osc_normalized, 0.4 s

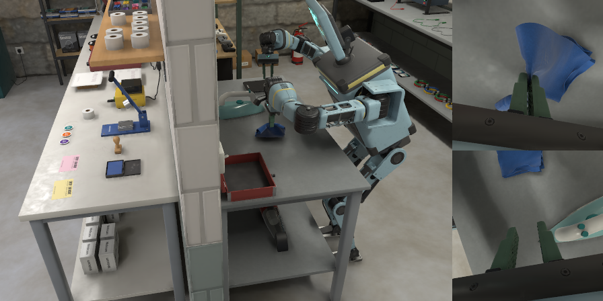R 390 -328 228, 9 49 -86, 98 -18 0, 28. L 458 5 121, 1 0 -100, -1 -100 0, 4. Base. Camera 956 1685 1074, -13 -83 -53, -98 17 -2

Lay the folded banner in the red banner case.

[0.000, 0.000, 0.000, 0.000, 0.000, 0.000, 0.48, 0.376, 0.035, 0.439, 0.001, -0.098, 0.017, 1.00, 0.000, 0.000, 0.000]
